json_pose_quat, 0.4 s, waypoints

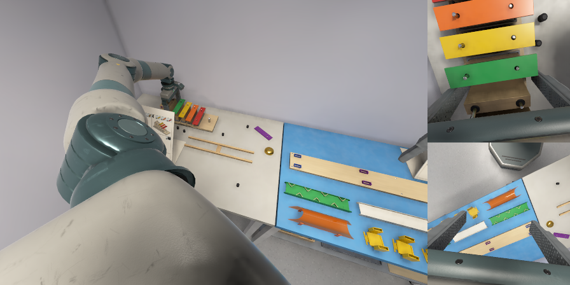R 511 -107 1268, 0 0 -100, 0 100 0, 128. L 414 830 832, 0 -1 -100, -84 -55 0, 128. Base. Head 51 52. Camera 102 61 1548, 38 47 -80, 78 -63 0
{"right": {"position": [0.511, -0.107, 1.268], "rotation": [0.001, 0.000, -1.000, 0.000], "gripper": 0.128}, "left": {"position": [0.414, 0.830, 0.832], "rotation": [0.003, 0.880, -0.474, 0.001], "gripper": 0.128}, "base": [0.000, 0.000, 0.000], "head": [0.889, 0.916]}

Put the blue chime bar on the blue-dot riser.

{"left": {"position": [0.414, 0.830, 0.819], "rotation": [0.003, 0.880, -0.474, 0.000]}}
